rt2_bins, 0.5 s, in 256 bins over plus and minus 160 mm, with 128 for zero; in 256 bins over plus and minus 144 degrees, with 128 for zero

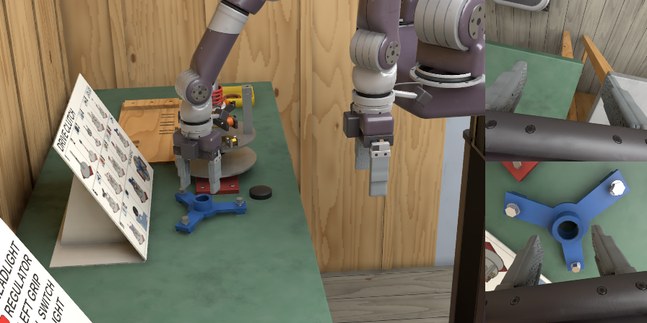R 514 -38 74, 0 -1 -100, -87 50 0, 62. L 230 330 250, 0 0 -100, 0 100 0, 94. Base. Camera 539 1545 856, -7 -90 -42, -100 9 -3

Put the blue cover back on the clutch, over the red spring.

0 126 129 107 129 128 128 87 128 128 128 128 128 128 0 128 128 128
